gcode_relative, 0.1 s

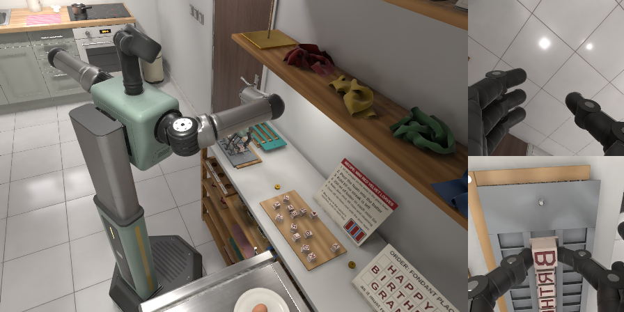R 536 -145 102, -6 2 -100, -92 38 6, 17, tips 0 -19 144, 23 78 145, 0 16 145, -23 78 145. L 250 700 -6, -1 0 -100, -19 98 0, 40, tips 0 29 145, 23 -28 147, 0 -28 147, -23 -28 147. Base. Camera -474 -857 1104, 60 45 -66, 64 -76 6

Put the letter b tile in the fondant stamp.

T1 G91 G1 X-0.1 Y0.8 Z0.2 A0.0 B0.0 C0.0 S2.5
T2 G91 G1 X-0.1 Y-0.4 Z0.4 A0.0 B0.0 C0.0 S40.0
